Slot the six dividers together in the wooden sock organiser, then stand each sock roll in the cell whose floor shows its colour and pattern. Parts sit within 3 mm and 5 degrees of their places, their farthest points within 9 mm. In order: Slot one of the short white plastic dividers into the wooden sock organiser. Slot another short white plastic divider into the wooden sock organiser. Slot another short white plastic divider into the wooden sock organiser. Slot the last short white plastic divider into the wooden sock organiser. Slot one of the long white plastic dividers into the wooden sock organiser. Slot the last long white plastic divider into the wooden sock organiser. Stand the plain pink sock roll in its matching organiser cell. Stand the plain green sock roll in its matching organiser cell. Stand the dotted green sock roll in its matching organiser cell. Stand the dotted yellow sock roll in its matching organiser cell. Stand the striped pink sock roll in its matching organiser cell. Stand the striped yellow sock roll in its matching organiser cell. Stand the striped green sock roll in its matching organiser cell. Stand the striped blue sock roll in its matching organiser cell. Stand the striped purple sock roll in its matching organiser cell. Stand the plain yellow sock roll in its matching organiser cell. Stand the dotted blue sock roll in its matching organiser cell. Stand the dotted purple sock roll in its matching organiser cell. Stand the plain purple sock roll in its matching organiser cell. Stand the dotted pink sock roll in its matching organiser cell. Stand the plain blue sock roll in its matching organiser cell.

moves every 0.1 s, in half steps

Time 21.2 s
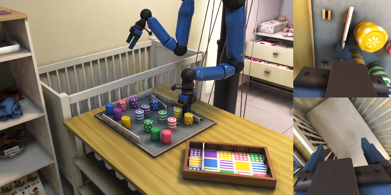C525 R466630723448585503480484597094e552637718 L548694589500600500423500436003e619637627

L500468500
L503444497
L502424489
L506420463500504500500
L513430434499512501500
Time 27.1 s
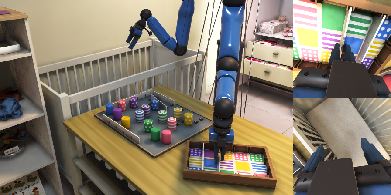C525 R465630723448585503480484597094e552637718 L568688489500600500402500520015e590617565

L482444541500496500500
L470462575500492500500
L463482596500490500500
L459494600501486499500
L459500603503484500500
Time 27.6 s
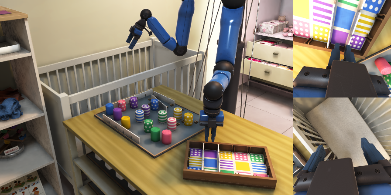C525 R466630724448585503480484597094e552637718 L560678509500600499401500512015e590628583

L459502603501486501500
L459502603500486500500
L459502603501486499500
L459502603503486500500
L459500600501484501500
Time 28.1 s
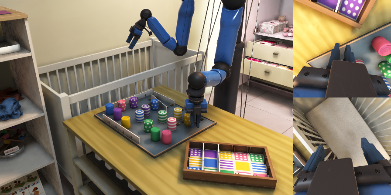C525 R466630723448585503480484597094e552637718 L549678537501600500400501498015e593635602

L459500600501484501500
L458502602501486501500
L459502600501486501500
L460500601501486501500
L459500603503486500500
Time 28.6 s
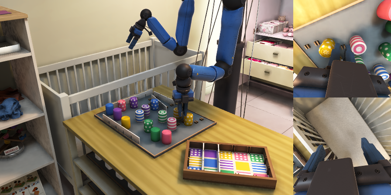C525 R466630723448585503480484597094e552637718 L538678565500600499401500484015e599637615

L458502602501486499500
L458502602500486500500
L458500602501486501500
L458500602501484501500
L458500602501484501500
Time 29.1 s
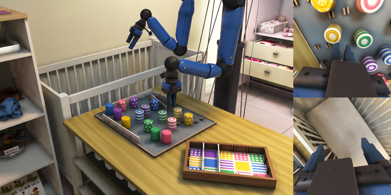C525 R466630723448585503480484597094e552637718 L526678594501600499405500470015e600637619

L458500602501486501500
L456502600501486501500
L456502600501486501500
L457502599503488500500
L466510580
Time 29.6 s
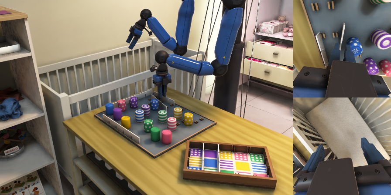C525 R466630723448585503480484597094e552637718 L516678619500600499409500459015e593637621

L476522557501498501500
L486530531
L495530509
L499520501
hold
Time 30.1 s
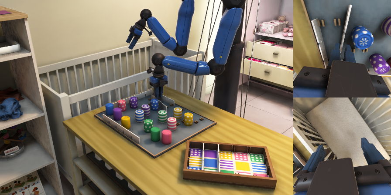C525 R466630723448585503480484597094e552637718 L512685630500600500410500457015e591636622

hold
hold
L500510500
L500522500
L500530500
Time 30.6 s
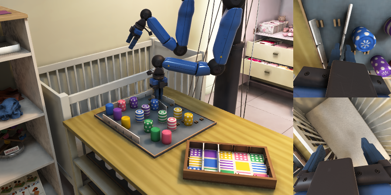C525 R466630723448585503480484597094e552637718 L512689630500600500410500457015e591636622

L500532500
L500526500
L500518500
L500510500
hold
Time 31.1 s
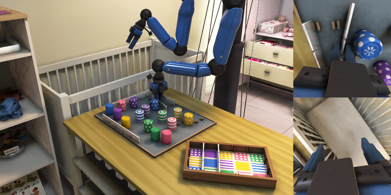C525 R465630723448585503480484597094e552637718 L512694630500600500410500457015e591636622

hold
L500498500500500500485
hold
hold
hold
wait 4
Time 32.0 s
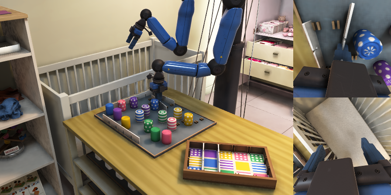C525 R466630723448585503480484597094e552637718 L512694630500600500410500457003e591636622

L500486500
L501468499
L506446490
L514428475
L528434447500504500500
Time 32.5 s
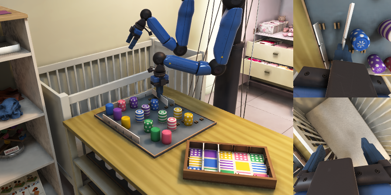C525 R465630724448585503480484597094e552637718 L514681626499600500410500457003e592637621

L539452423500508500500
L546470410501512499500
L550484405500514497500
L552496402499514499500
L551500401499514501500
